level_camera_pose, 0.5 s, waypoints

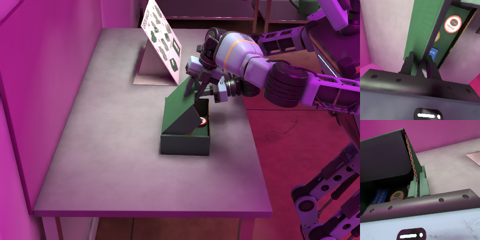R 61 784 1407, -98 18 0, -1 -1 100, 2. L 50 715 1272, -39 92 -2, 92 39 4, 29. Base. Camera 888, 1 54 84, 100 -2 0
R515696602402518500499499600002 L513679568461592498592539504029 B500500500

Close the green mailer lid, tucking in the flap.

R519695601402518498498500600020 L513680568462592498592538505027
